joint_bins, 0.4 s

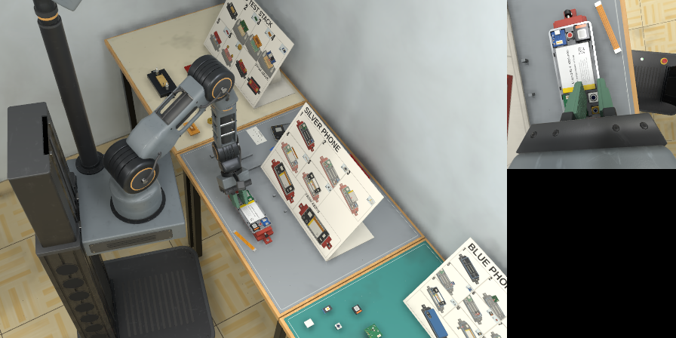R joints -26 52 124 -74 36 -7, 379 37 49, 14 -56 -82, -96 -26 1, 21. Torso joints 563. Base. Camera 83 -931 1560, 20 57 -80, 97 -25 6

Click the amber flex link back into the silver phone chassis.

128 119 133 131 129 122 80 128 128 128 128
